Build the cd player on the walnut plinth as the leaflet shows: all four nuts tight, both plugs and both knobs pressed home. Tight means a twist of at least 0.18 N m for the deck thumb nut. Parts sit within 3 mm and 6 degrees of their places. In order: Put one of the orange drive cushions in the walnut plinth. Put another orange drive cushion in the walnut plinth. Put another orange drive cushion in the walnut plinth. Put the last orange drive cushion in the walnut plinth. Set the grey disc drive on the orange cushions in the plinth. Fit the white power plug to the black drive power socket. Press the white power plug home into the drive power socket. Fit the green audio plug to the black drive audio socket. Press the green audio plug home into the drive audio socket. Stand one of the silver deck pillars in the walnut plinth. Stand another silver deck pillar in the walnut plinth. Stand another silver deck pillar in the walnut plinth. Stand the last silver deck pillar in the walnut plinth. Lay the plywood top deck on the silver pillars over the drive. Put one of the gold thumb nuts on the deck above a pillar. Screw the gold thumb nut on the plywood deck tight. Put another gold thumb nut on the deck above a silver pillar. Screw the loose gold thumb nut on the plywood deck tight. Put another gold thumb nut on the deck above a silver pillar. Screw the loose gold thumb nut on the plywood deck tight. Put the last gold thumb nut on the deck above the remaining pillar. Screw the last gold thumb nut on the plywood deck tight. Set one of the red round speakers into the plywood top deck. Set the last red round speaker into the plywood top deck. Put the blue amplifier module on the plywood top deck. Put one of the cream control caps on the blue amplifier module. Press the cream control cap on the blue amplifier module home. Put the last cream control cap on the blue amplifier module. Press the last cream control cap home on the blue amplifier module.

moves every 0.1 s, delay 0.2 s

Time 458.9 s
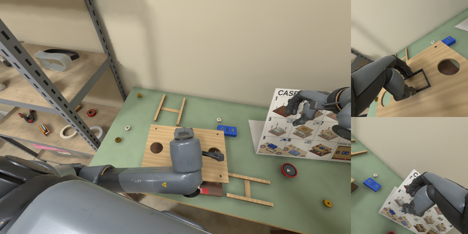C553 R595603330500600499511501599030t517524623i526570624m506570625r487540567e628546222 L510636316502600500503500400036t513478623i526428624m506422624r486457557e424616280

hold
hold
hold
L500504500
L500508499
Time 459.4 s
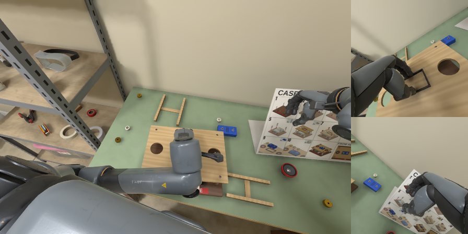C553 R595603330500600499511501599030t517524623i526570624m506570625r487540567e628546222 L510637316502600500503500400036t513478623i526428624m506422624r486457557e424616279

L500510499
L500509500
L499506500
hold
hold
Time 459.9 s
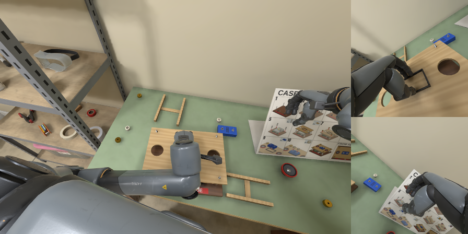C553 R595603330500600499511501599030t517524623i526570624m506570625r487540567e628546222 L510641317502600501503501400036t513478623i526428624m506422624r486457557e423616278

L500503500
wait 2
Lt509456480i498521493m500524491r500500501
Lt506477494i500507499m500512497r500501504
Lt504505501i501491501m500496500r500503507
Lt504516500i501485500m500491500r500501506
Lt504519500i502483500m500489500r500500506
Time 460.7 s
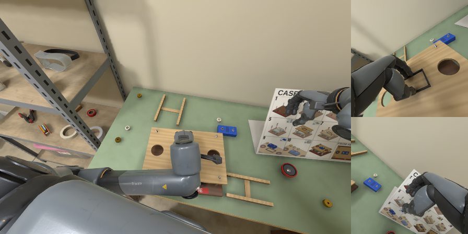C553 R595603330500600499511501599030t517524623i526570624m506570625r487540567e628546222 L510641317502600501503501400036t513478623i526428624m506422624r487458559e423616279

L500502500t503519499i501487499m500492500r500500504
Lt501510500i500497500m500498500
Lt500501500i500501500
Lt499497500
L500499500t499496500
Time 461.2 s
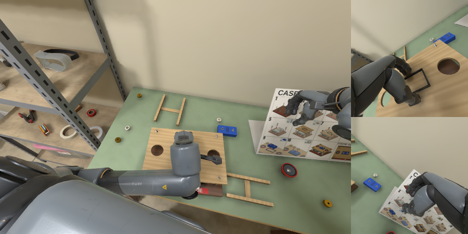C553 R595603330500600499511501599030t517524623i526570624m506570625r487540567e628546222 L510642316502600500503500400069t518498623i527411624m506412624r487460566e423616278

L500499500
hold
hold
L499497500
L499489500e501498505
L500481500e504499507
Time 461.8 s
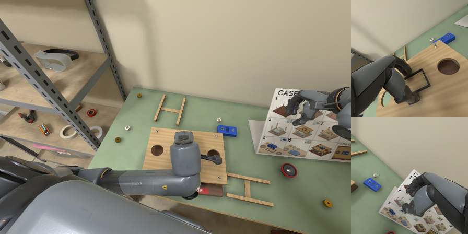C553 R595603330500600499511501599030t517524623i526570624m506570625r487540567e628546222 L510642316502600500503500400065t517494623i527413624m506413624r487460566e423616278

L500486500
L500495500
hold
hold
L493499514500497500500t500496500i500504500m500503500
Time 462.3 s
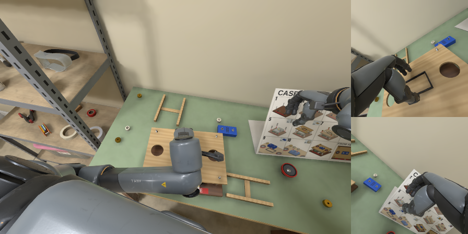C553 R595603330500600499511501599030t517524623i526570624m506570625r487540567e628546222 L510636316502600500503500400065t517494623i527413624m506413624r487460566e424616280

L485498530500493500500t500490500i499509500m500508500
L479498540500491500500t500487500i499512500m500512500
L476499544500490500500t501486499i500506500m500506499r500500499e491493508
L475500545500490500500t500500501i500501500m500501500r500500501
L475501545500490500500t500499500i500502500m500503500
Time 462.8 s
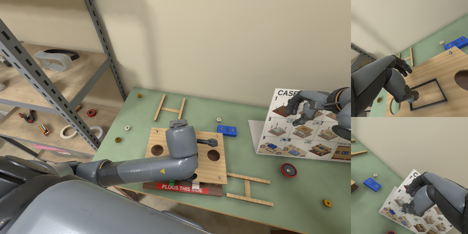C553 R595603330500600499511501599030t517524623i526570624m506570625r487540567e628546222 L504635327502600500511500401049t517486623i527420624m506420625r487460566e422615281

L475502544500490500500t501485498i499510499m500510499r500500499
L474503543501489501500t500499500i500502500m500501500r500500499
L473505543501489501500t500491499i500505500m500504499e497493511
L473507543501489500500t499507501i500497501m500497501r500500501
L473509542500490500500
